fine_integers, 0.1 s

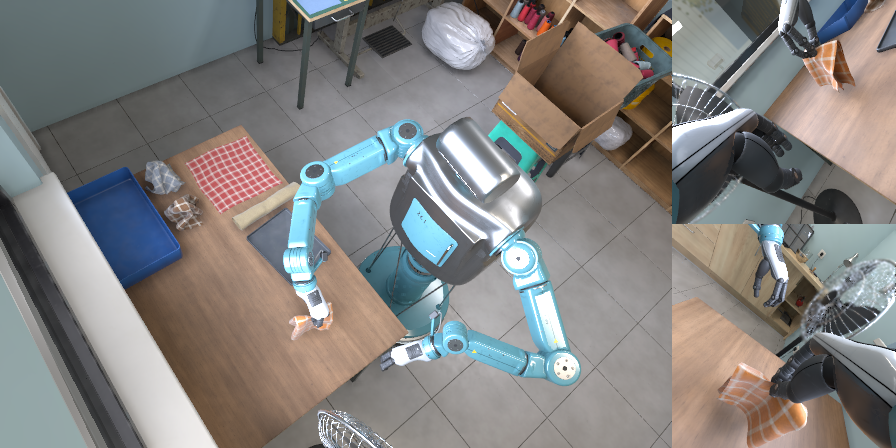R 581 -5 155, 1 3 -100, 15 99 3, 0, tips 15 37 126, 21 50 125, 5 51 125. L 472 230 118, 16 -5 -99, -93 34 -17, 30, tips 15 -24 124, 22 -69 125, 4 -70 125. Base. Camera 948 261 1505, -39 -31 -87, -78 61 13
58085,-504,15545,2375,31220,521,0,1498,3689,12562,2098,4971,12543,451,5084,12536,47175,22986,11799,-17411,24834,-2081,2992,1499,-2432,12413,2151,-6882,12522,372,-6968,12495,0,0,0

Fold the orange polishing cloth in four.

58793,-1884,15625,3523,31046,802,0,1810,6874,11184,1892,3051,11670,486,4250,12100,47180,22973,11800,-17411,24832,-2072,2999,1514,-2452,12415,2148,-6837,12520,375,-6922,12492,-12,-2,1
